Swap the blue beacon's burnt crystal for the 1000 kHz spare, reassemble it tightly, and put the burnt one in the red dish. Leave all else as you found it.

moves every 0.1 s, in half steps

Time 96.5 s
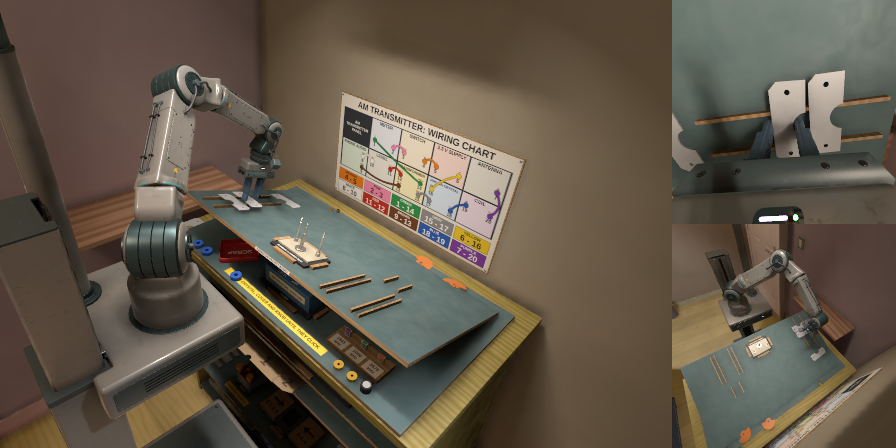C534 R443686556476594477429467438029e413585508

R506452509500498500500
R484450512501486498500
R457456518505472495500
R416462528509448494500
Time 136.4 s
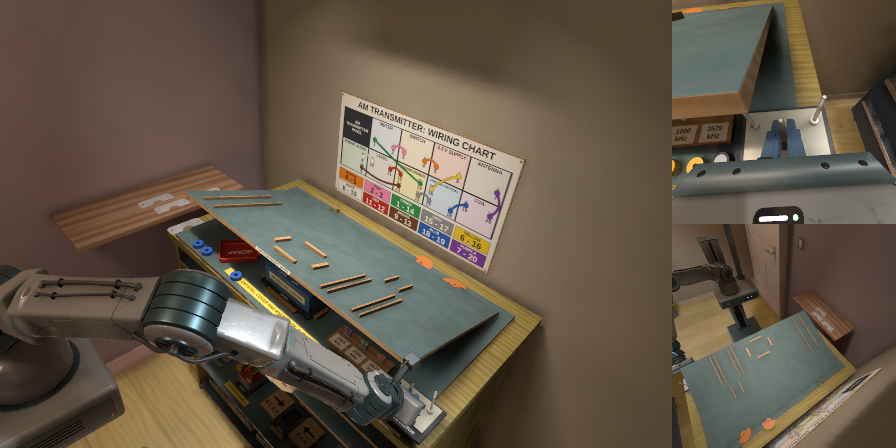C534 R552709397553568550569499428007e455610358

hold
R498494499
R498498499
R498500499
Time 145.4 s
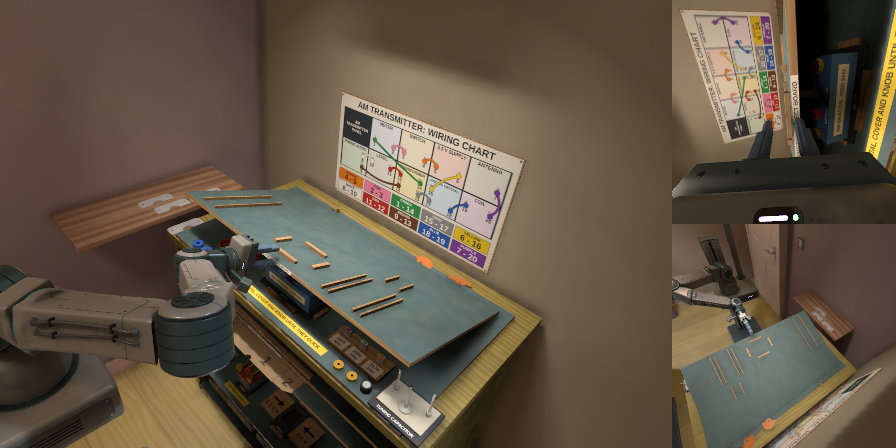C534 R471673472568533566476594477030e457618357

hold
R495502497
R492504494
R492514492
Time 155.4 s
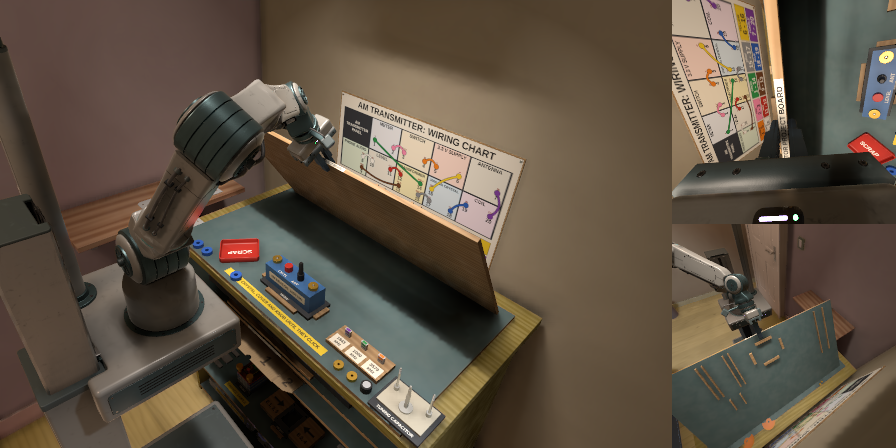C534 R503625503542581541442559443011e461562394

R521468528490500511500
R534456541487500513500
R550448556484500518500
R560444564482500519500
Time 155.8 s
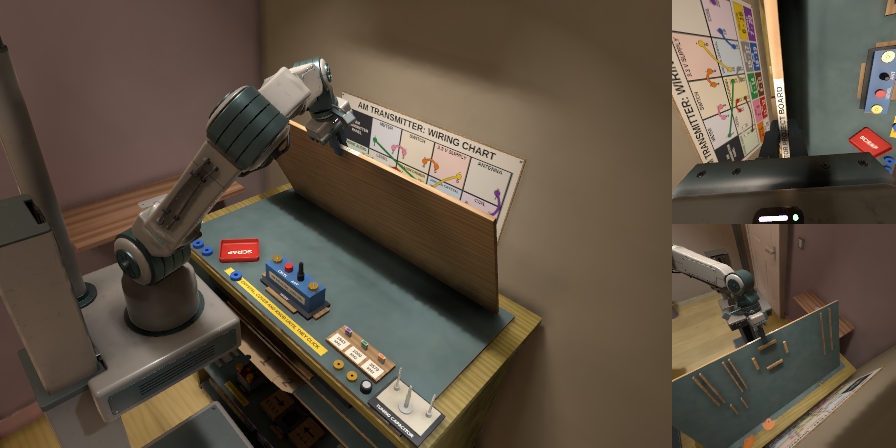C534 R512617511534588533437547439011e469563405

R566446569482500521500
R566452569482500519500
R558460564484500518500
R550468556485500516500
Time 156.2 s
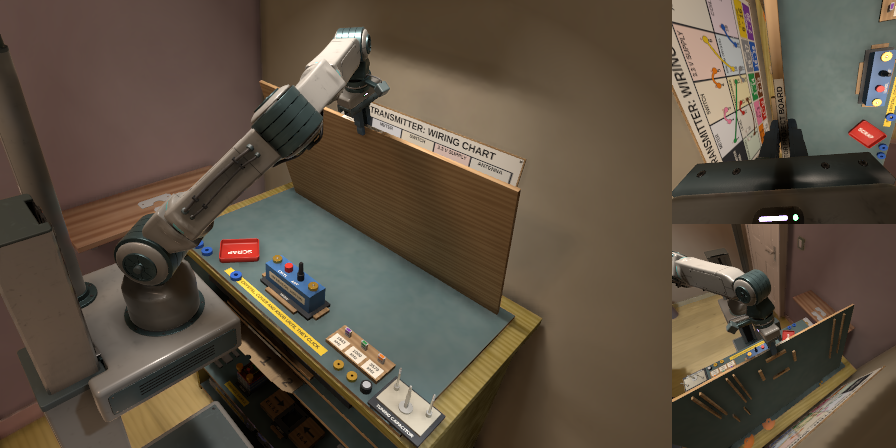C534 R526610525521595521431530434011e481569429

R534476541490500511500
R519484526494500508500
R505490511
hold
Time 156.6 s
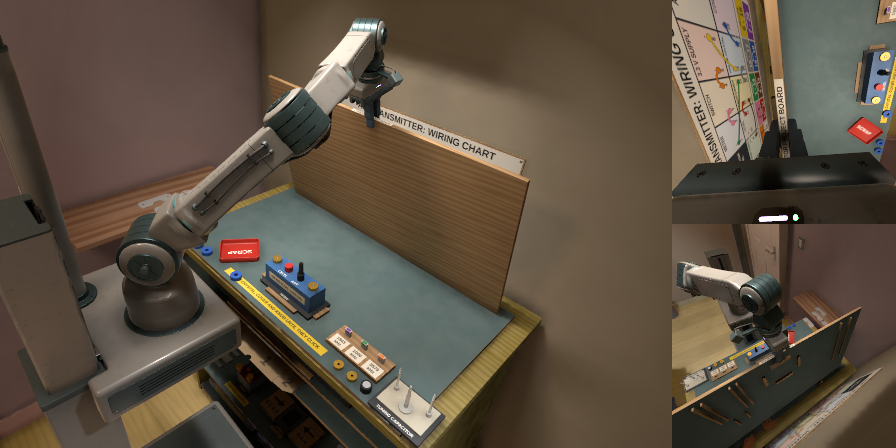C534 R531608529517597517430524433011e485574442

hold
R497504505500500500510
R502504508500500500508
R507502511500500500500
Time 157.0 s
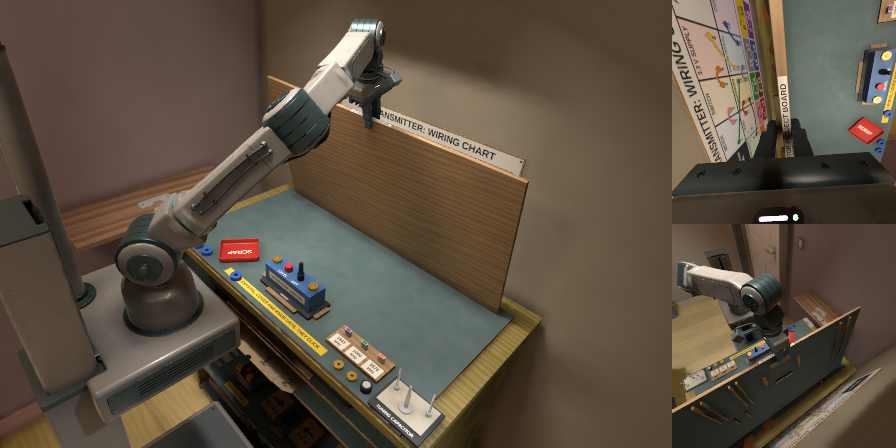C534 R531608530518597517430525433019e485574443

R514498515502500500500
R522494522505500495500
R529490528506500492503
R534488533508500492500
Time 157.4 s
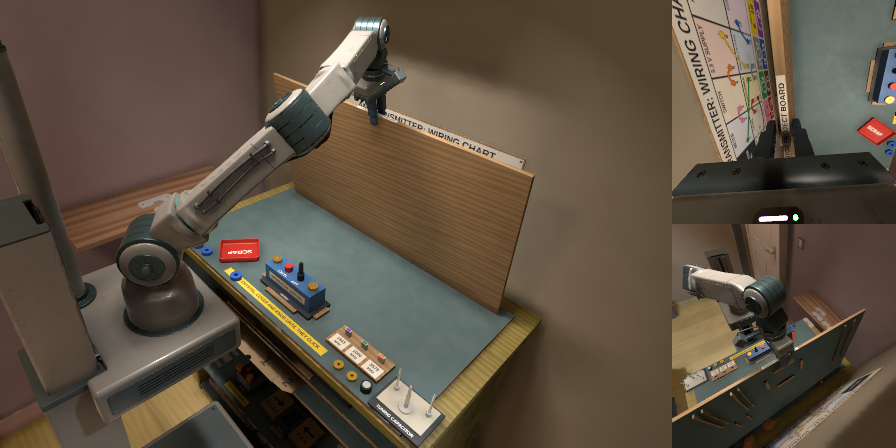C534 R535607535521596520431529433022e485576447

R537488536510500489503
R539488536511500487500
R539488536513500487500
R539490536513500487500
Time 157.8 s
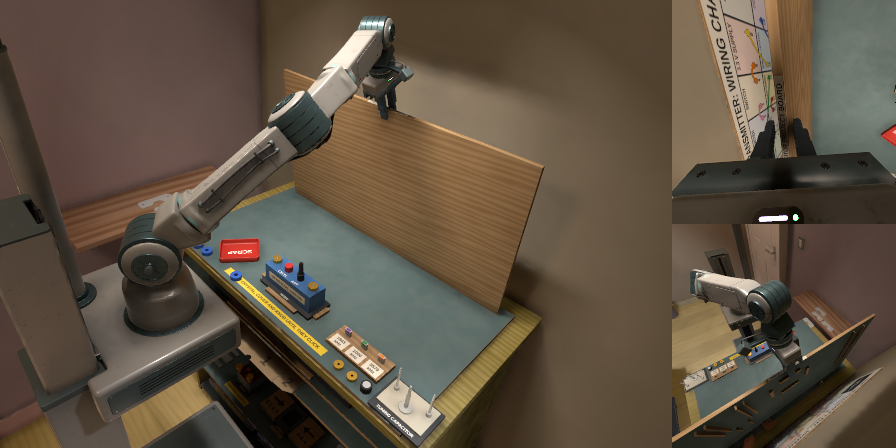C534 R543604542529592528434540436024e486578452

R537490536513500487500
R537492536513500487500
R537492534515500486505
R537496534515500484500
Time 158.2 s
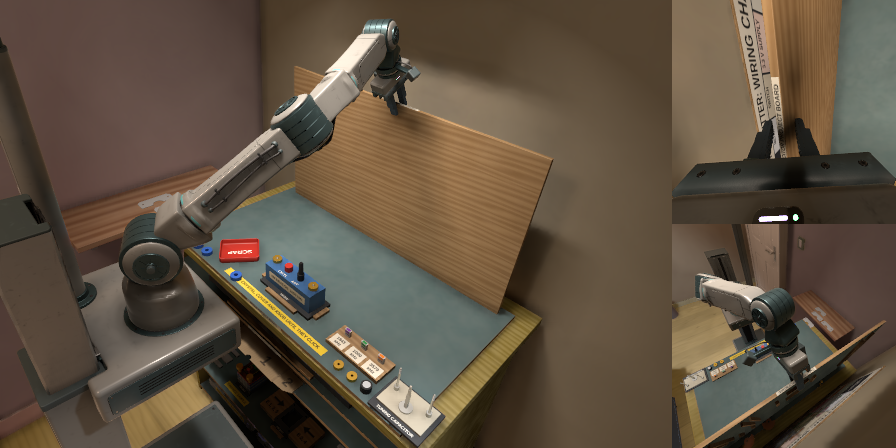C534 R551603549537585537439552441029e487581456

R537500534515500484505
R537506536515500484500
R537510536515500486506
R537512534513500487500
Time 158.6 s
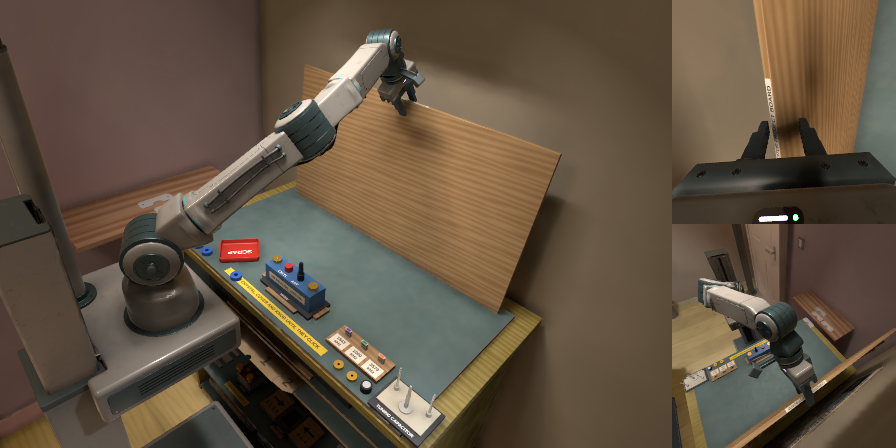C534 R558604557546577545445564446040e488584458

R532512531513502487503
R524510523510502489500
R513508513507500494500
R506508507
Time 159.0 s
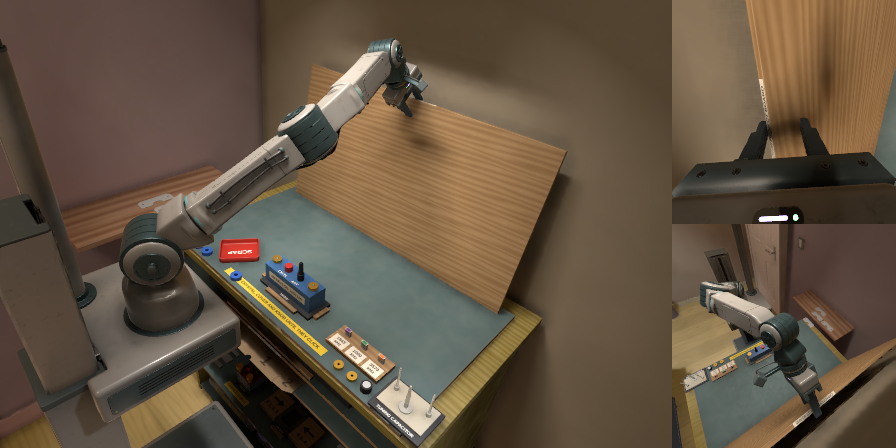C534 R563605561551571549449571451044e490586459

R502506501500500500500
hold
hold
R500506500
R502506501
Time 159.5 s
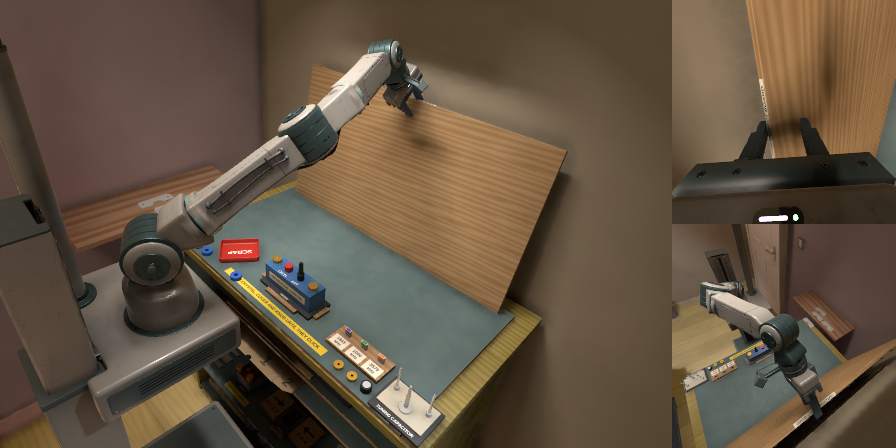C534 R563606561551570550450571451044e490587459

R505508505
R506508507
R505508505
R505508505
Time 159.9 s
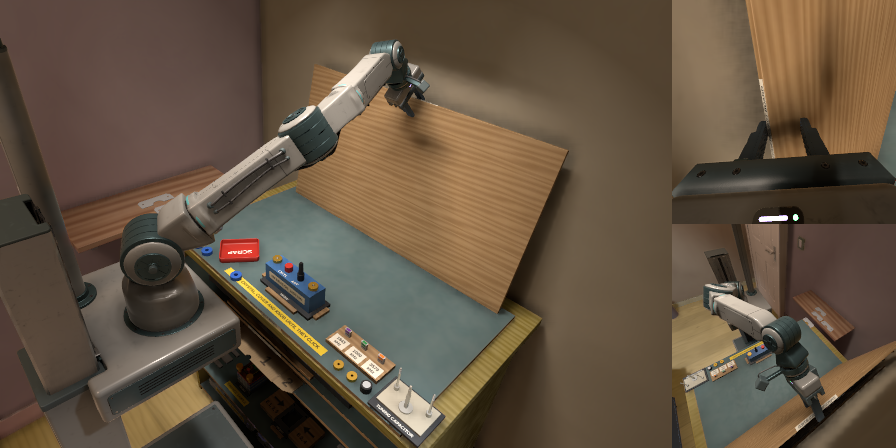C534 R565606563552570550450572451044e490588462

R505508505
R506508507
R505508505
R505508505
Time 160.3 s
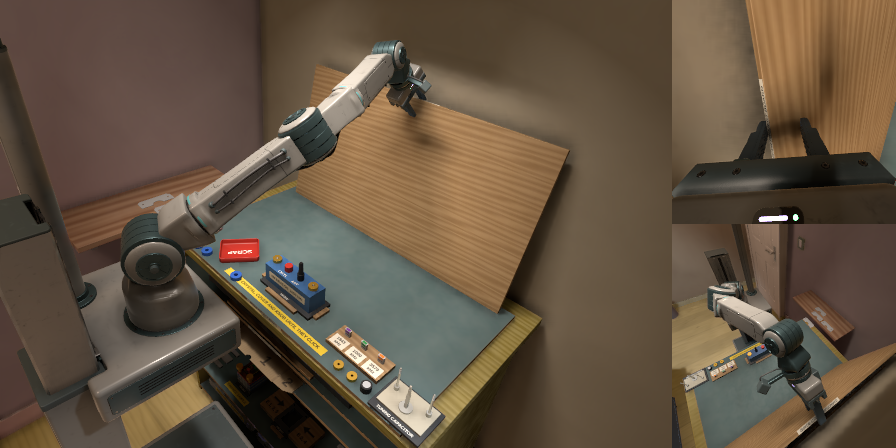C534 R566606564552570550450571451044e489590465

R505508505
R506508507
R505510505
R505510505
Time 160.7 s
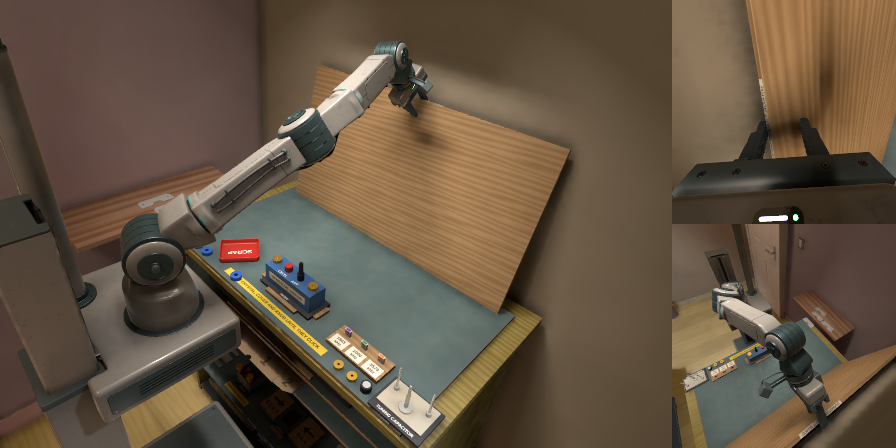C534 R568607566552570550450572452044e489592468

R505510505
R508510506
R500502502500500500500
R500506500
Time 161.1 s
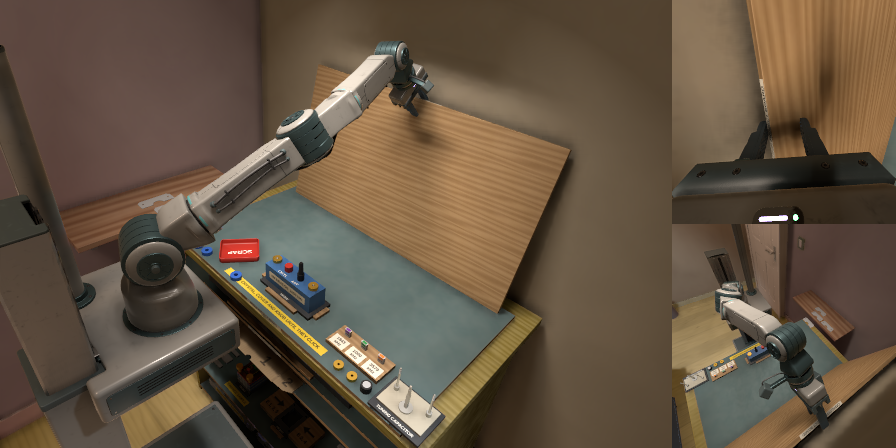C534 R568607566552570550450572451043e488593469

hold
R500504500499500502500
hold
hold
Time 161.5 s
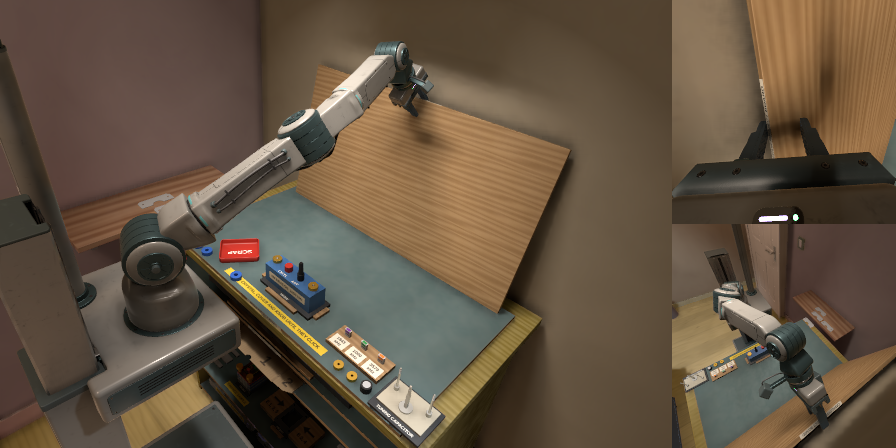C534 R568607566552570550450572451043e489592469

R500504500499500502500
R498500499
R498496499
R498492499
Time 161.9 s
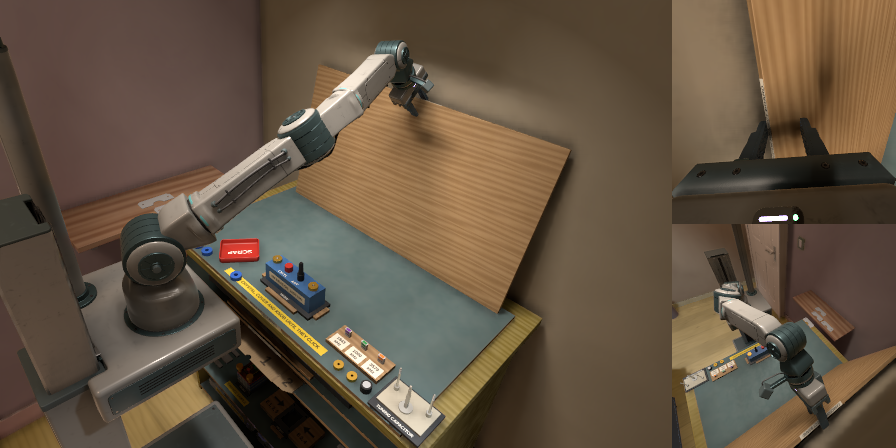C534 R568606566551570549450571451043e488592469

R498490499
R500488498
R500488498
R498488499
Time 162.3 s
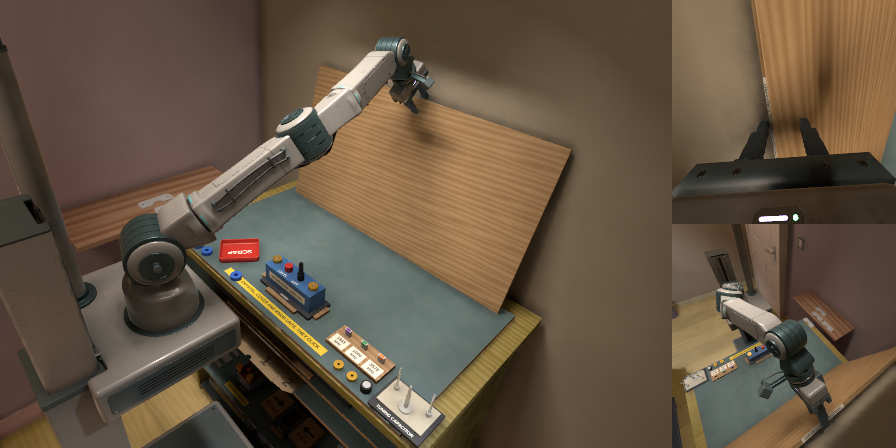C534 R568604566551571549449571451043e487592471

R500492500
R500496500
hold
hold
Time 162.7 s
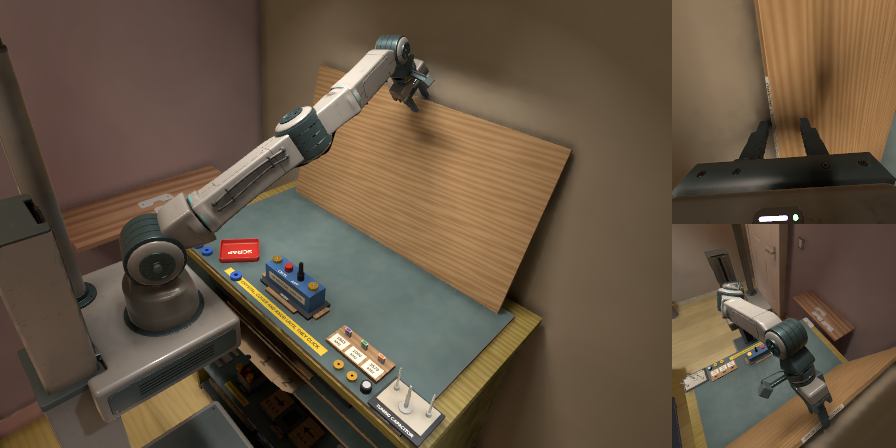C534 R568604566551571549449571451043e487592472

R473478473
R447460449500500500495
R422466422499500502500
R411498418494500508500
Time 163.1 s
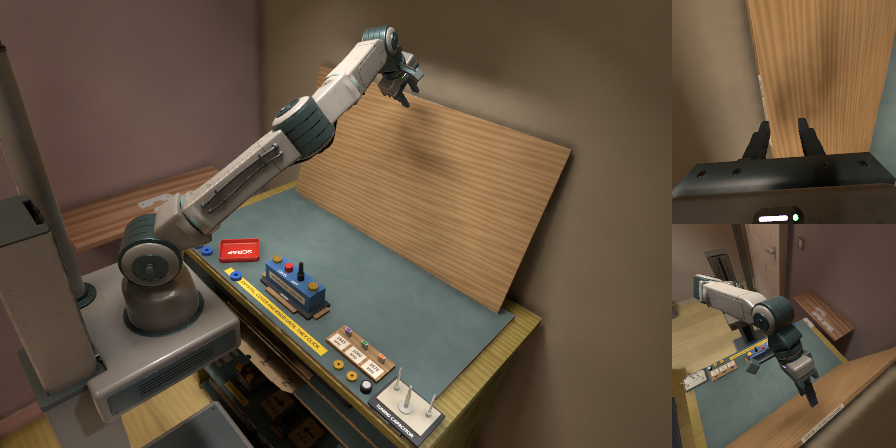C534 R556598555551571549449570451038e487581455

R400526415487500513500
R392534408482500519500
R387538403480500521500
R390544407477500524500
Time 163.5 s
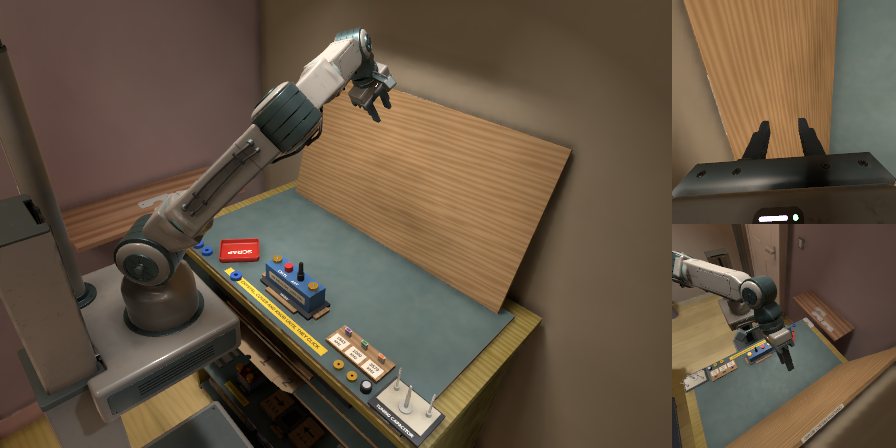C534 R535605536542581540441558444038e481569433

R400544415477500524500
R410540425479500523500
R431530442482500521500
R452522460487500515500
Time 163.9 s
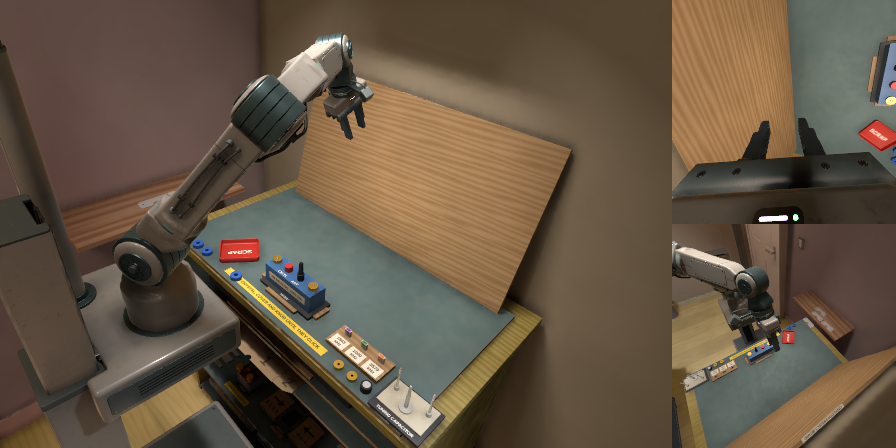C534 R518611523530591528434541437038e475564423

R475512479
R490504492497498503500
hold
hold
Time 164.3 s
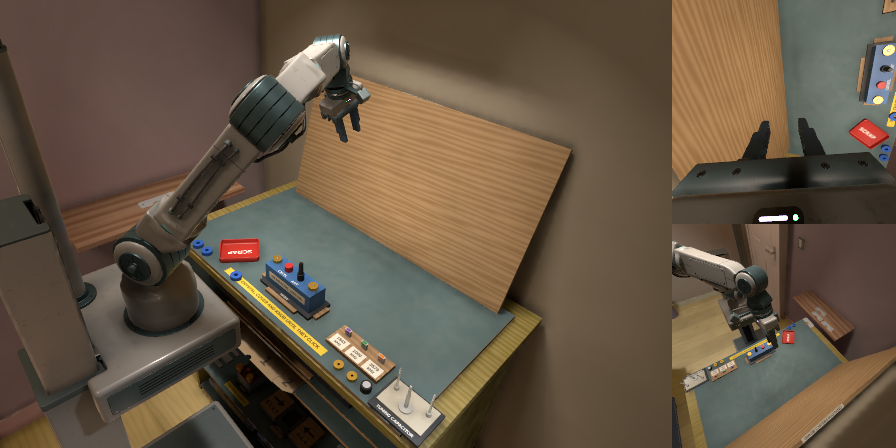C534 R516612521528592527434538436038e474563421

hold
hold
hold
R500504502
R501512506500502498500
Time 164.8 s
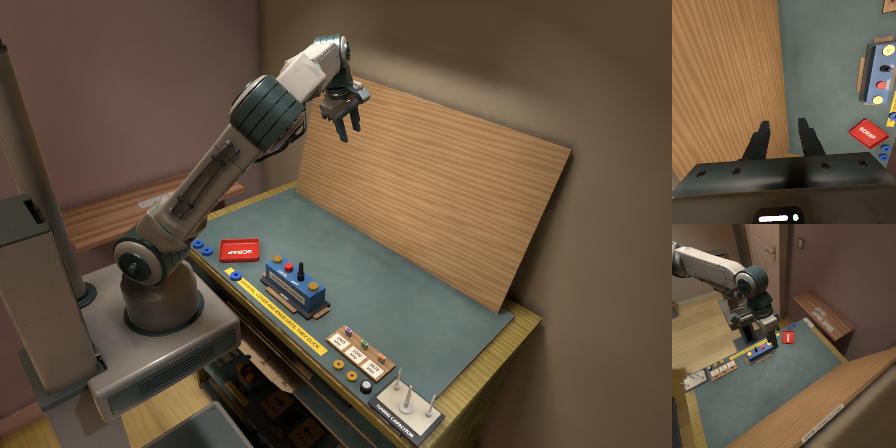C534 R516613521528592527434538436038e475563422

R503520514499502496500
R505528519498502492500
R506538523498502490500e496496528
R504546528497502488500e493494532
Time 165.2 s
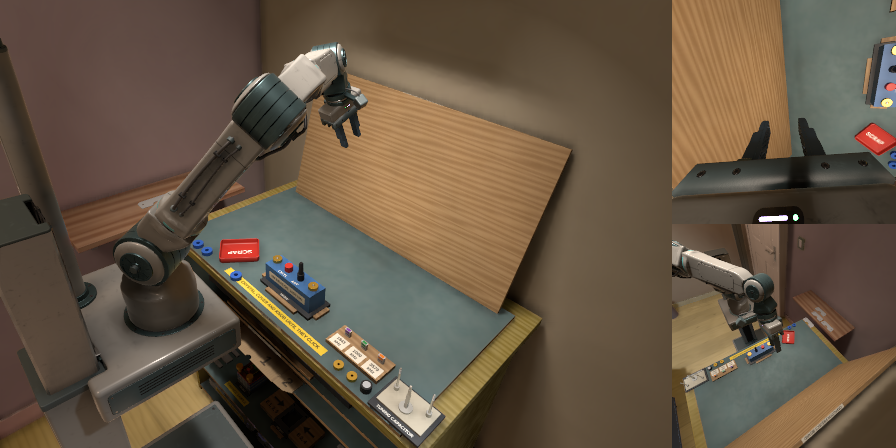C534 R517618524532591525435540436038e475563425

R503552532497500486500e493494539
R502558534497498486500e489494542
R502562534498498484500e486492546
R498564533498496482500e482492547
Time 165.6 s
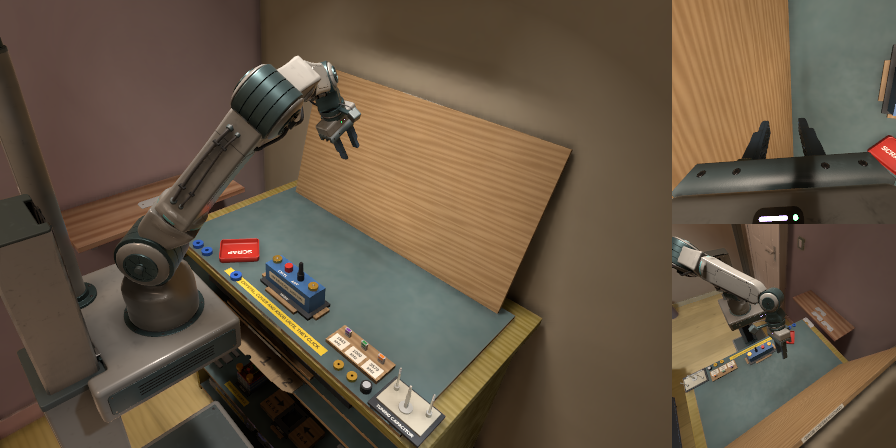C534 R518630531541588523439545435038e473562434

R494566534500494482500e481490550
R491566533500492482500e475490551
R488564529500488482500e471490552
R486562526502484483500e466490549
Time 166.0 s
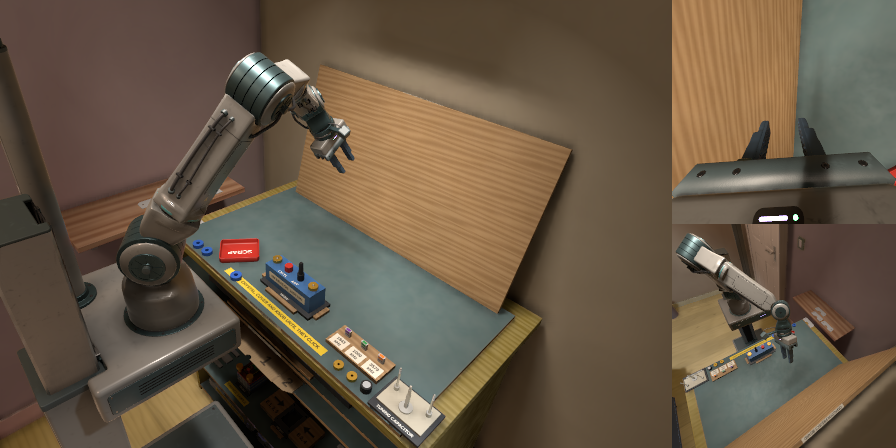C534 R516644538551582525450552431038e468560445

R483556525503482485500e462488548
R483548523503478485500e458488547
R480540521503472485500e454486542
R477534518503468487500e453486536
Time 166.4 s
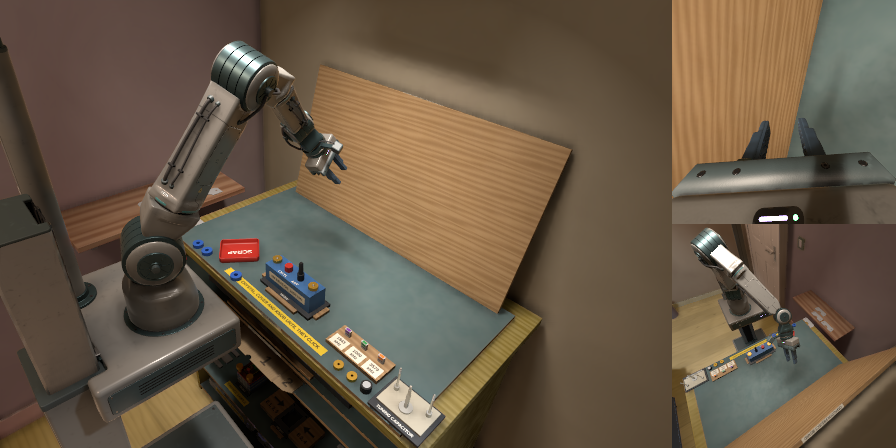C534 R513655543555576535467558425038e460558454

R475526514500464490500e452486532
R469522509496460491500e451488526
R463522499493460496500e450486522
R456524486490460500500e450486516
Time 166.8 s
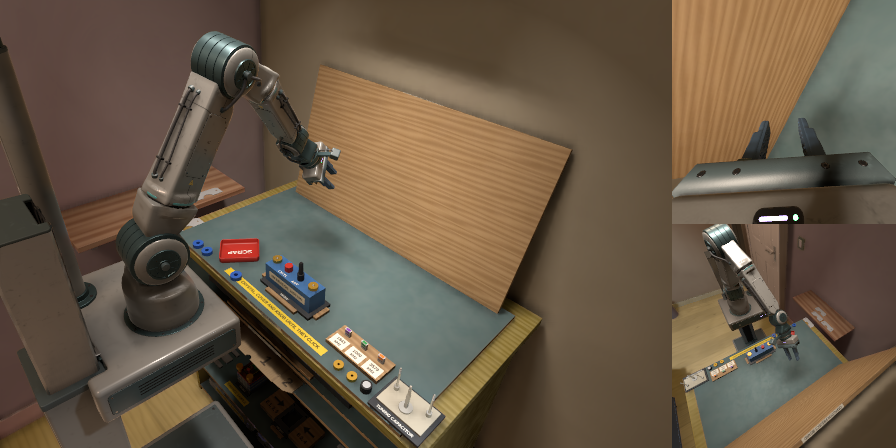C534 R506660545548574548492558419038e450555460

R452522472484462504500e451486511
R453524458481464507500e452488505
R452524446478468511500e453488503
R453524431474472512500
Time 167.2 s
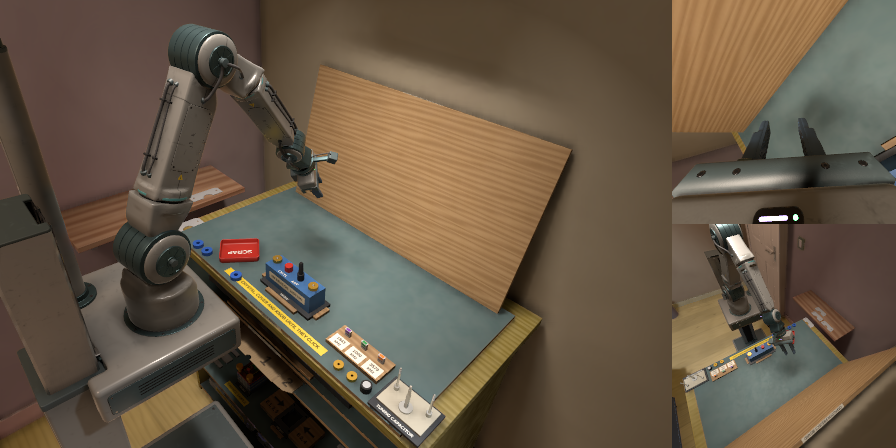C534 R496665537531582548512547413038e440552461

R455520422472476513500
R457518416471480515500
R460516411469484516500
R466512409468488514500e468490493
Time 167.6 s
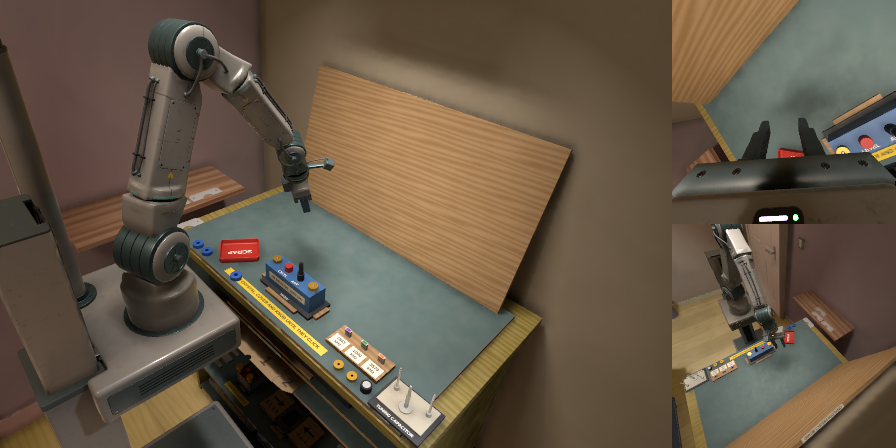C534 R487668520516593534521531407038e433550459

R469506411470492513500e470492493
R472502416472494513500e475492489
R477502419474496510500e481494488
R481500426476496510500e483494490
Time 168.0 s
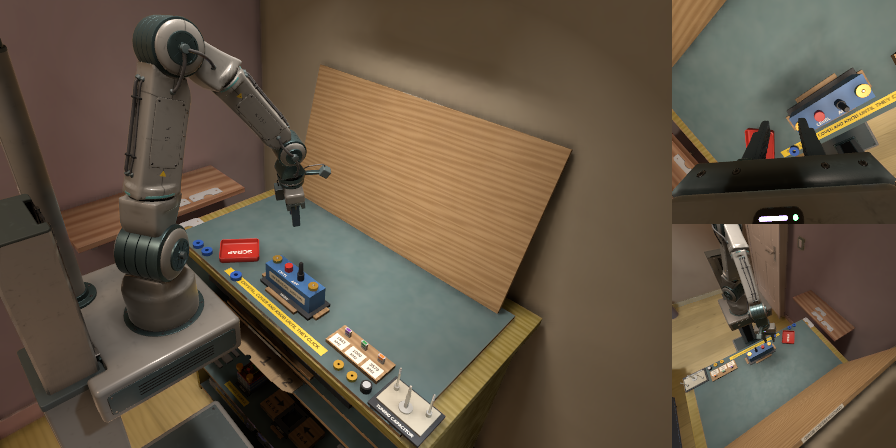C534 R481669503506599516524514404038e427548456

R483498436480498509500e488496491
R487496445483498506500e490496492
R492496457485500506500e492498494
R493498469489500505500e495498497
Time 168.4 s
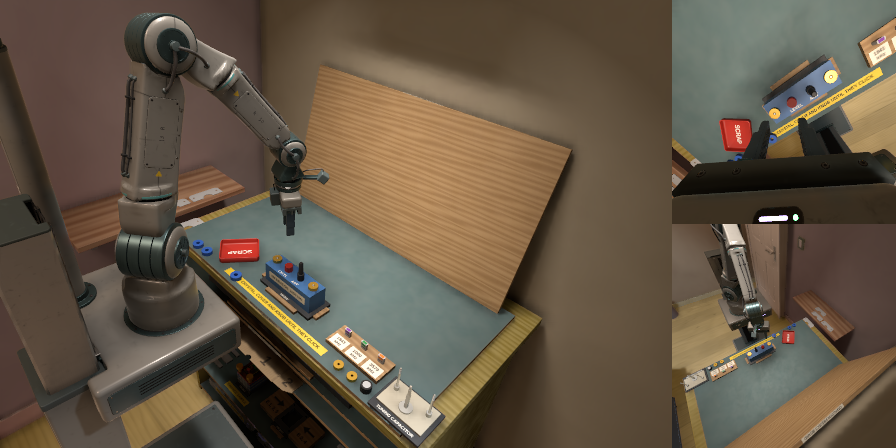C534 R478668491501600503524503403038e425547454

R495500481492500502500
hold
hold
hold
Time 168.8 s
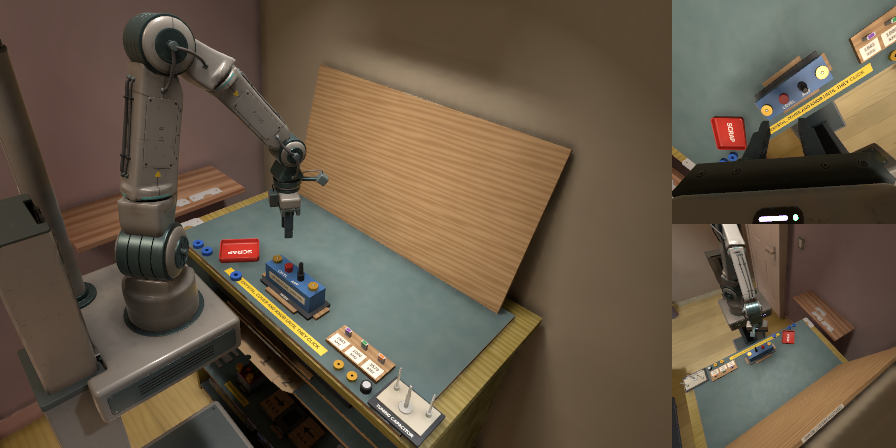C534 R478668488500600500524500403038e425547454

R502526501500502500500
R502556501500504500500
R507588503500508500500
R509602502500510500500
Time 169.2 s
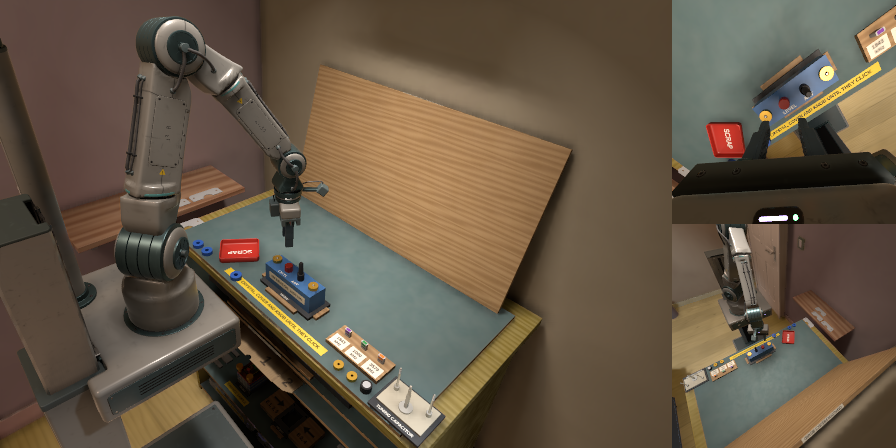C534 R478678489500600500522500402038e428551463

R508596500500510500500
R504574501502508500500
R502540500
hold
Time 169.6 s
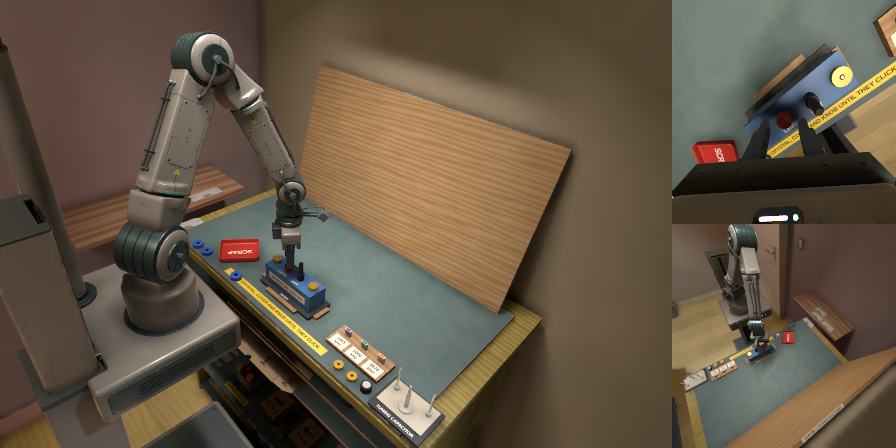C534 R479694489500600500516500401038e438558474

R500500500
hold
R500502500
R500512500
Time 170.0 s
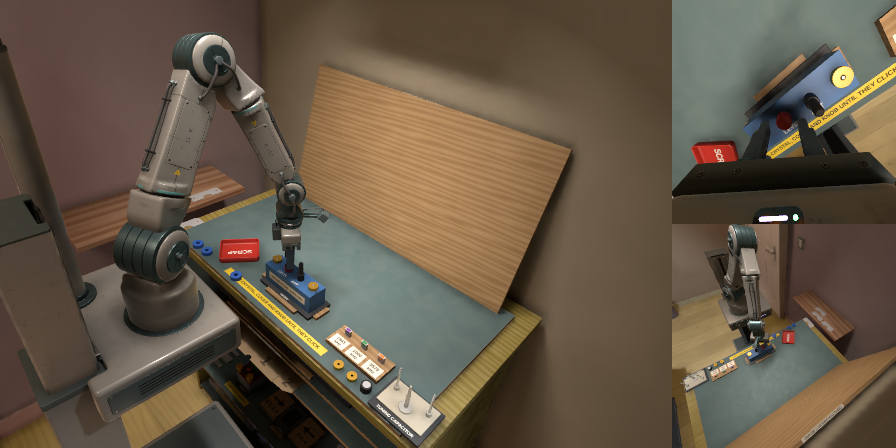C534 R479694489500600500516500401038e438558474

R498524500
R498530500
R498526500
R500516498
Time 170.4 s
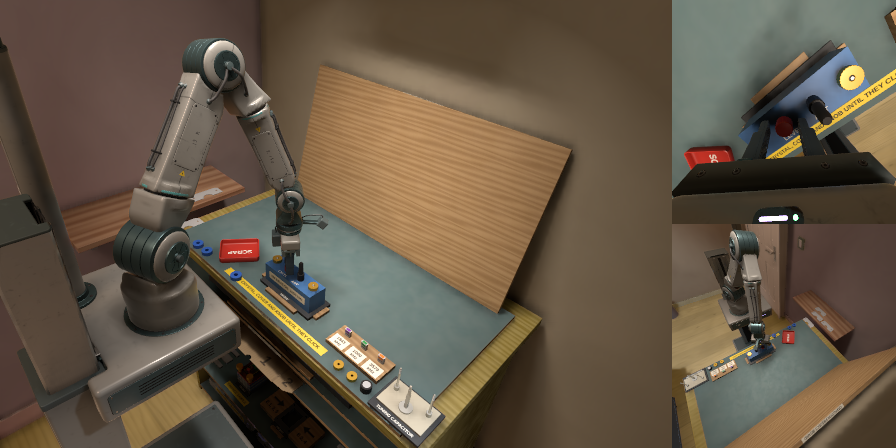C534 R479700489500600500516500401038e442561477

hold
R500500500
R500498500500500500462
hold
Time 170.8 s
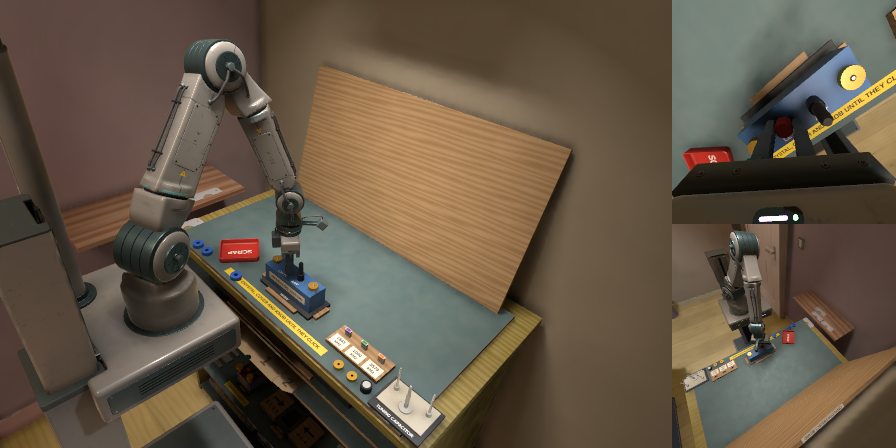C534 R479700489500600500516500401023e442561477

R500500500
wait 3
R500496500
R500492500
R500488500
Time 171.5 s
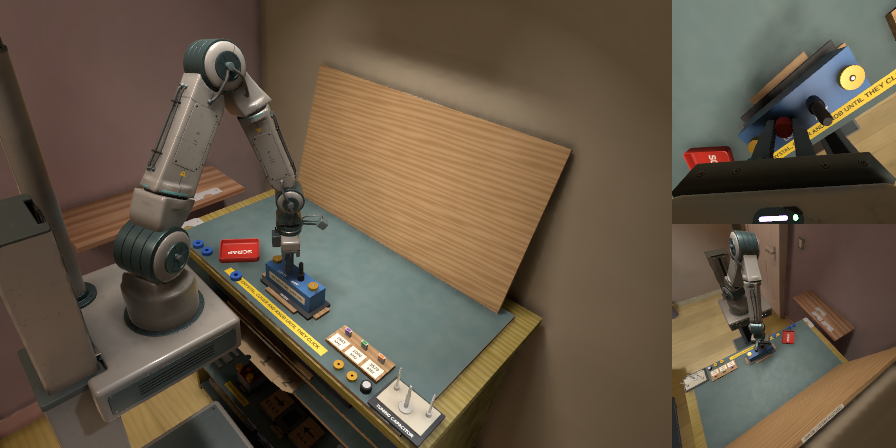C534 R479699489500600500516500401023e442561477

R500492500
hold
R500498500
hold
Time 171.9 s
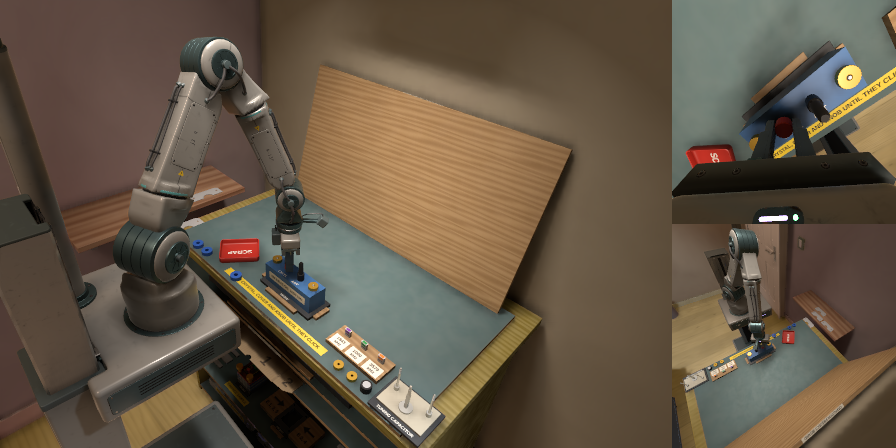C534 R479698489500600500516500401023e441560476

hold
R500490500
R500482500
R500480502
R508486506500508500500
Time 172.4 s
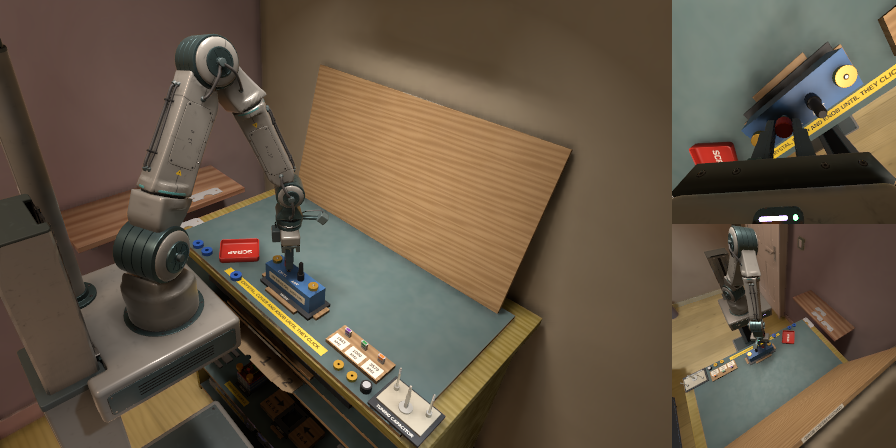C534 R479696489500600500516500401023e439559475

R526498525498532500500
R548514548498558500500e502540559
R565546567500576502500e519572588
R572578571502582500500e538594598
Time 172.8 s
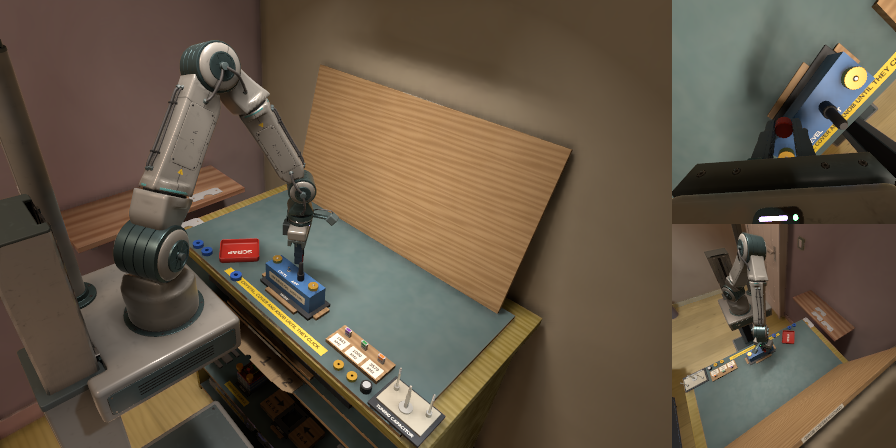C534 R487698497500600499481499402023e439566485

R556594557502564500500
R535592535502542500500
R516566515502520500500
R505538503
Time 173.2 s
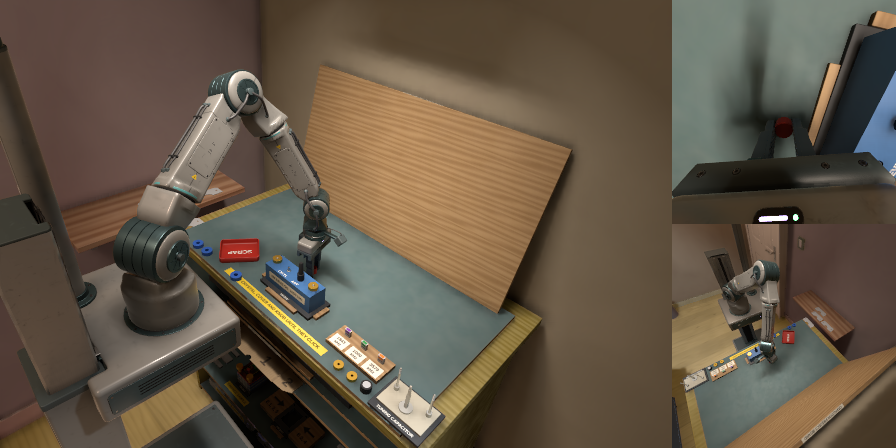C534 R496716505500600500449500414023e448583498

R500516500
hold
hold
R500500500
hold
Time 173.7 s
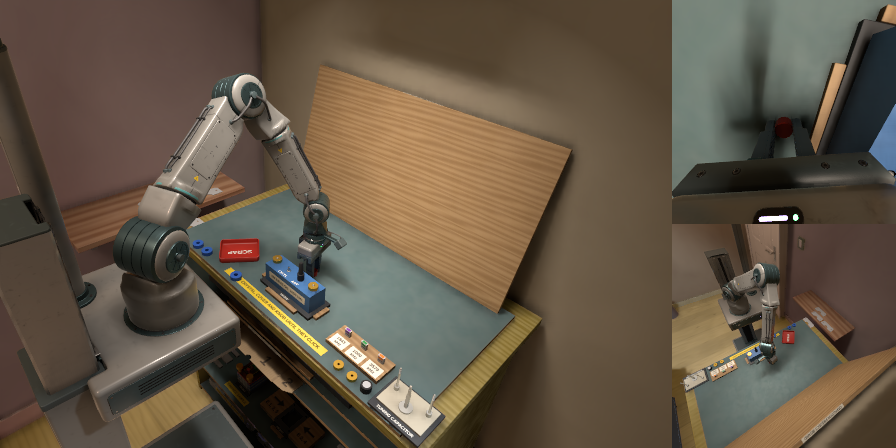C534 R496717505500600500449500414023e449584499

hold
hold
R500500500500500500515
hold
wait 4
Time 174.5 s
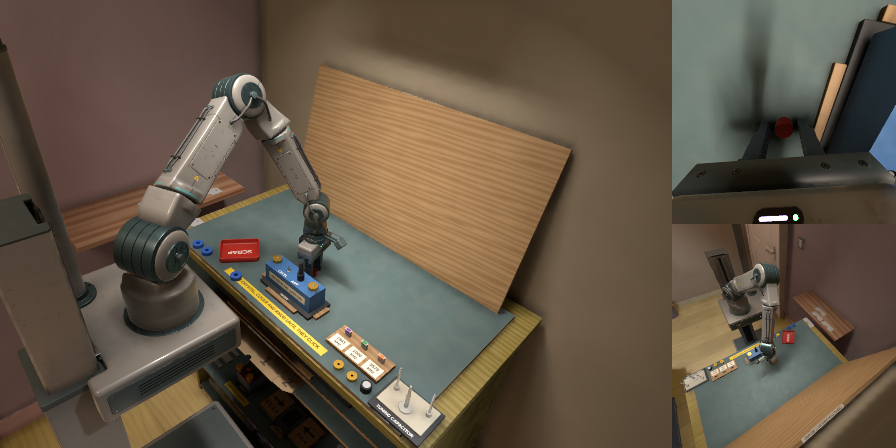C534 R496717505500600500449500414038e449584499

R500474498
R500446498
R497418497500506500500
R497404495500516500500
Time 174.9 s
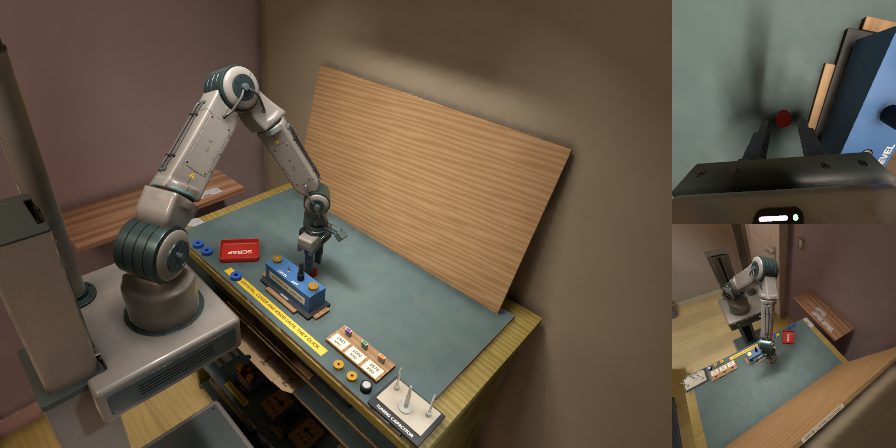C534 R496708505500600500448500415038e444578496

R494394485500546500500
R491396469499580502494
R485420452499602502500e434466483
R482450441499608502500e446480490
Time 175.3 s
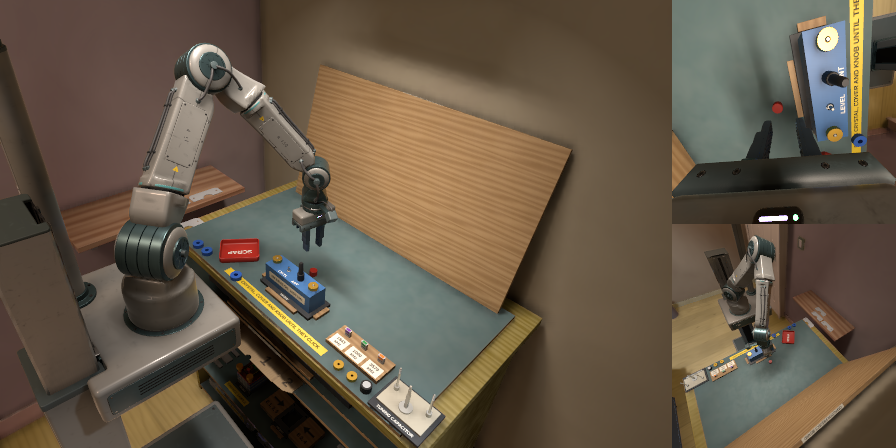C534 R494688499500600500414500449032e431567490

R480478433499610502500e461492499
R480494433500610502500e470500505
R481502437498610500500e476506512
R482502443498606500500e479510515
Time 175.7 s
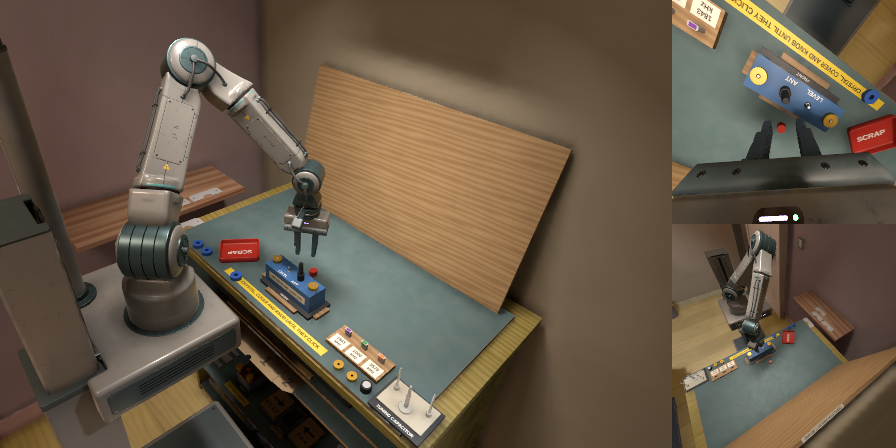C534 R490685486500600500403500524032e425566490

R488500458498592500500e482514519
R492500473500572502500e486516518
R497500488500542500500e493512512
hold
